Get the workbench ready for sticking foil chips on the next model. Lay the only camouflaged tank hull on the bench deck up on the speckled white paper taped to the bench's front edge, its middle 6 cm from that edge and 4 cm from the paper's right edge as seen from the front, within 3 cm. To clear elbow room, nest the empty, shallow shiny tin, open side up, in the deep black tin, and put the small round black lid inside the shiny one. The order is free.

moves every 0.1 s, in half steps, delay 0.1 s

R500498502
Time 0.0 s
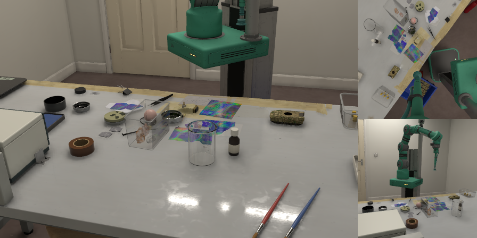C526 R548569555500600500451500587040e530464646

R505506495
R513516484
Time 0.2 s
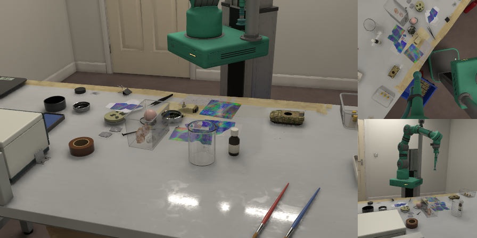C526 R548569555500600500451500587040e530464646

R529532469
R544548456
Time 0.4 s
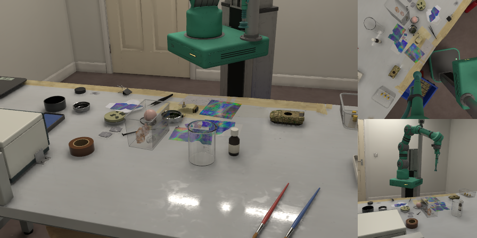C526 R551572552500600500451500587040e531466641

R554560446
R557564440
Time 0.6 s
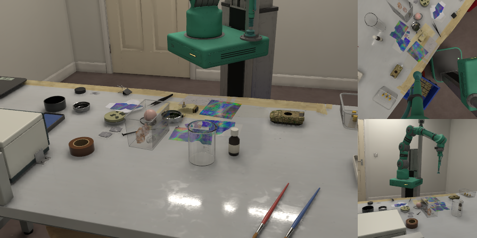C526 R557579546499600501451499587040e535469633

R557564440
R557564440
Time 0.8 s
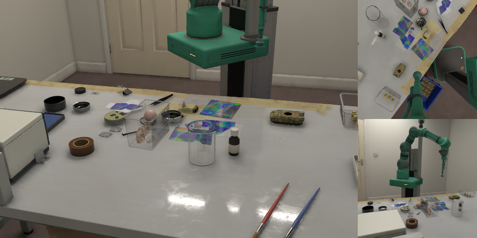C526 R564587539499600501451498587040e539474624

R559564441
R559564441
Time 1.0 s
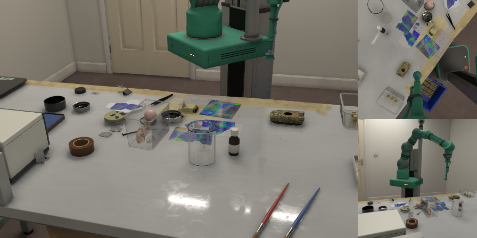C526 R570594532499600501451498587040e543479615

R557564440
R557564440
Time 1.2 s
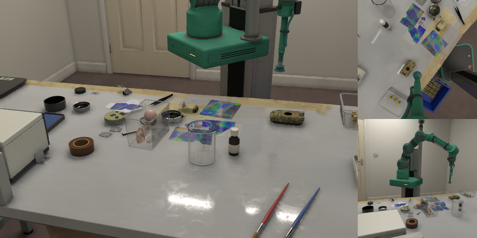C526 R577601526499600501451498587040e547486608

R552568445
R544574454
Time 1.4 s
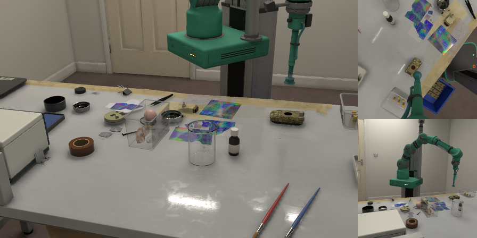C526 R583609520499600502451498587040e551494601

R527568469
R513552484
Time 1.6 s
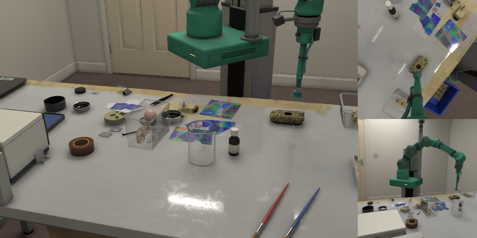C526 R586615516499600502451498587040e553497598

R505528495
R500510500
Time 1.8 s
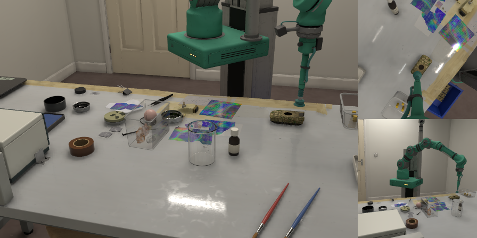C526 R587620515499600501451499587040e555501595

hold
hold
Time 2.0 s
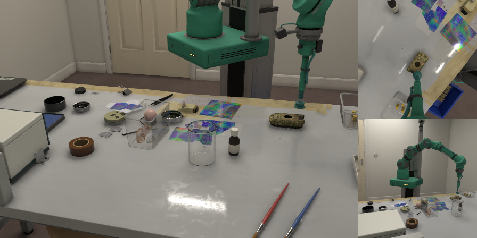C526 R587621515500600500451500587040e555502595

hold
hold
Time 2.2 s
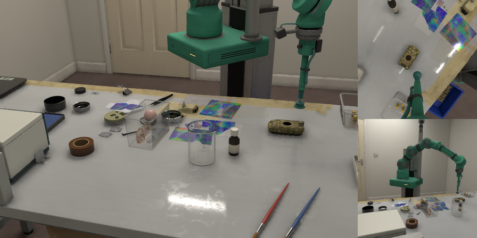C526 R587621515500600500451500587040e555502595

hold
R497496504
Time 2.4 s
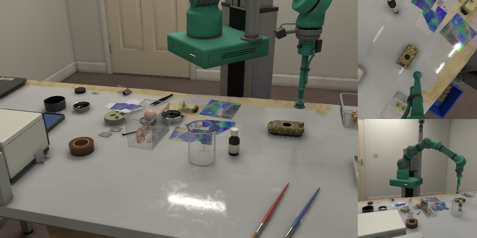C526 R587621515500600500451500587040e555502595

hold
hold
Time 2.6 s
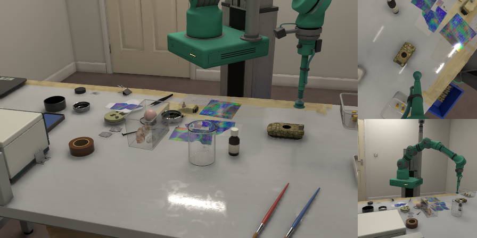C526 R587621515500600500451500587040e554502595

R498498500
R495500487
R490500469
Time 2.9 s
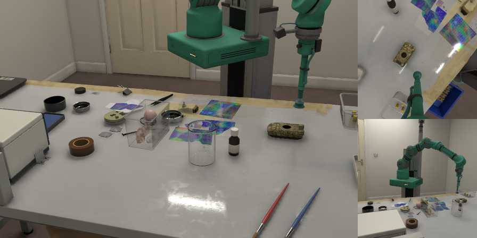C526 R587621515500600500451500587040e554502595

R484504448
R478506428
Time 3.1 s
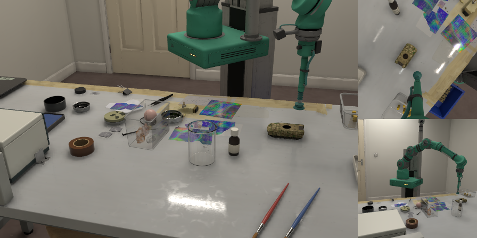C526 R586621512500600500451500587040e554504593

R476514426
R481516435
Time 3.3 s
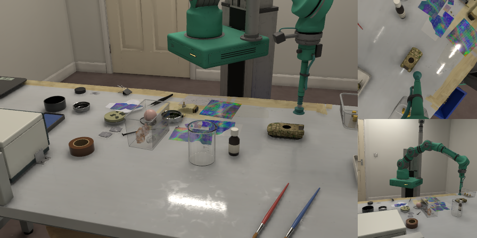C526 R584622504500600501451499587040e554510588

R486520458
R493522482
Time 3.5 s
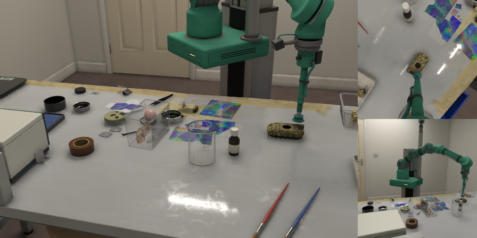C526 R581625495500600501451499587040e553519582

R497516495
R500510498
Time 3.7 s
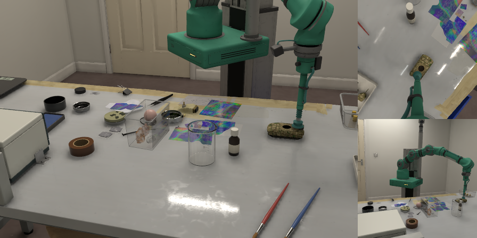C526 R581628494500600501451499587040e553521581

R500504500
hold
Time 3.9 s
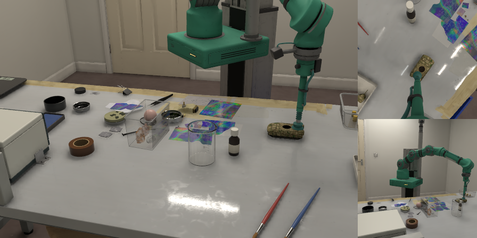C526 R581628494500600500451500587040e553521581

hold
hold
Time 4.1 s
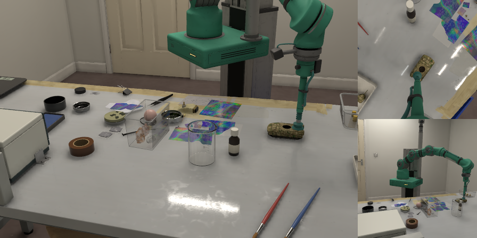C526 R581629494500600500451500587040e553521581

R500500502500500500460
hold
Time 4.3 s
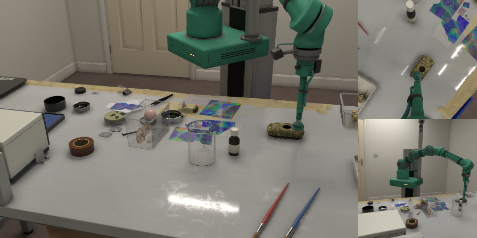C526 R581629494500600500451500587040e553521581

hold
hold
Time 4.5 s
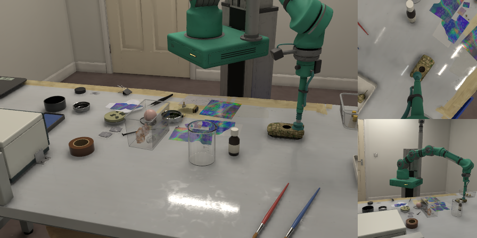C526 R581629494500600500451500587000e553521581

hold
hold
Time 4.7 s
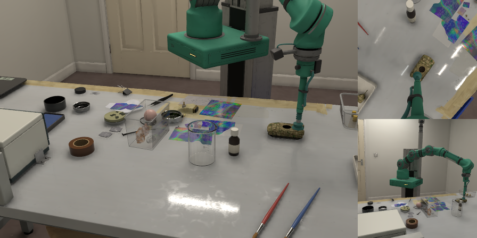C526 R581629494500600500451500587000e553521581

hold
hold
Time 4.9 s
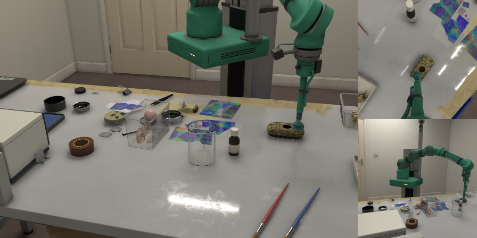C526 R581629494499600500451499587000e553522581

hold
R498480500
R493462505
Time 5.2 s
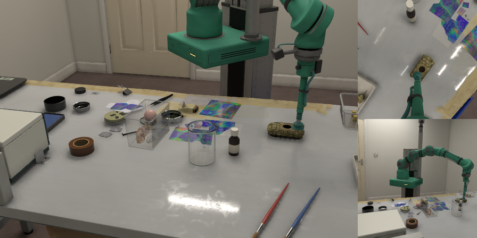C526 R581629494499600500451499587000e553522581

R477448522
R461446541
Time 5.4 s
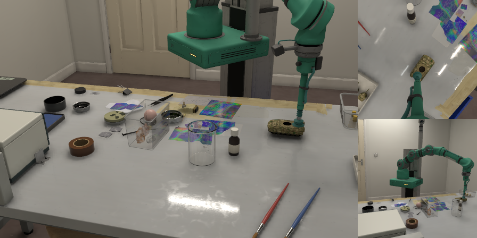C526 R581625494499600500451500587000e553519582

R446460554
R438480563
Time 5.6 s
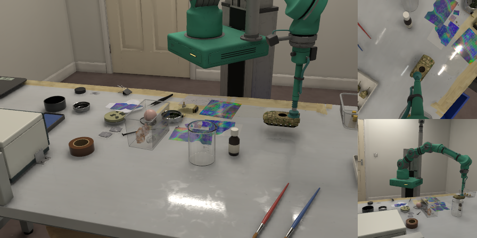C526 R577620499500600499451500587000e550511586

R433490570
R429488575
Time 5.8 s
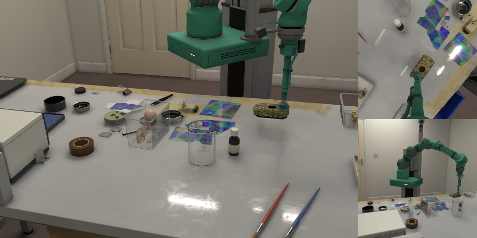C526 R570618505500600499451501587000e546503591

R427490577
R427494577
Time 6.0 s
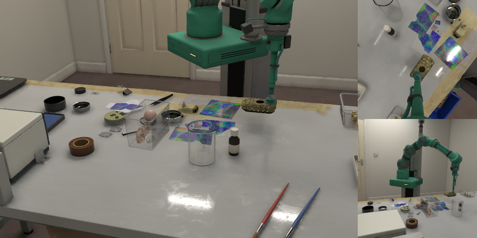C526 R563617513500600499451501587000e542495597

R427496577
R427498577
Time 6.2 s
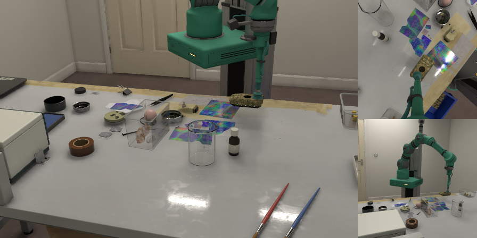C526 R555616522500600499451501587000e538490603

R427500577
R425502577
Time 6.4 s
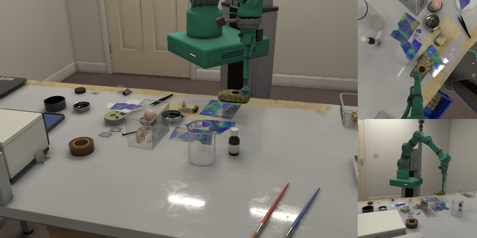C526 R547616530500600499451501587000e534485609

R425504575
R427508577
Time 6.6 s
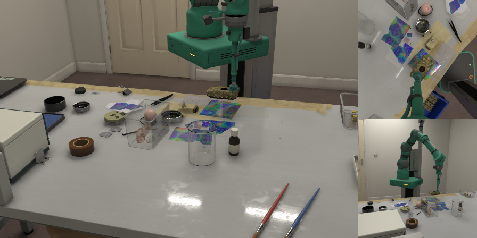C526 R539616539500600499451501587000e531481615

R427510575
R430516573
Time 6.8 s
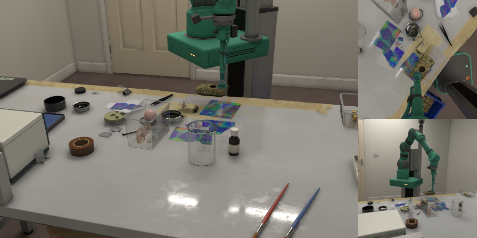C526 R531617547500600499451501587000e528478620

R446532556
R469548532
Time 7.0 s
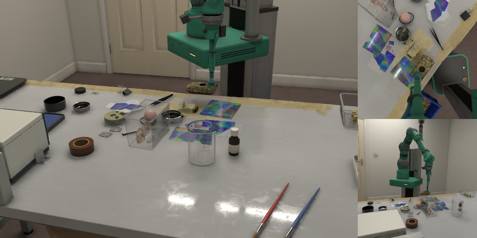C526 R522620557500600499451501587000e524476626

R485546513
R495530503
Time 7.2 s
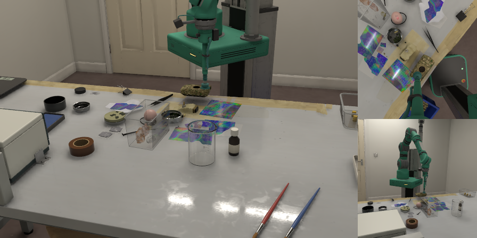C526 R520624559500600500451500587000e523478624

R498514502
hold
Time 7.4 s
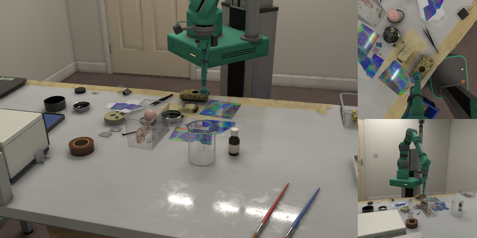C526 R519628559499600500451499587000e523479622

R498500500498500498500
hold
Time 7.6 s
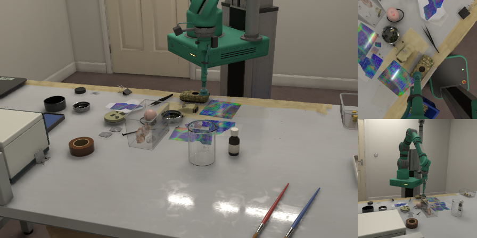C526 R519629560499600500451500587000e523479622

hold
R500500500500500500530
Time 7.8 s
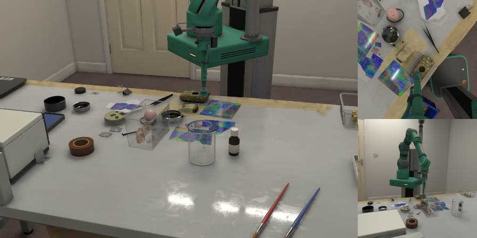C526 R519629560500600500451500587000e523479622

hold
hold
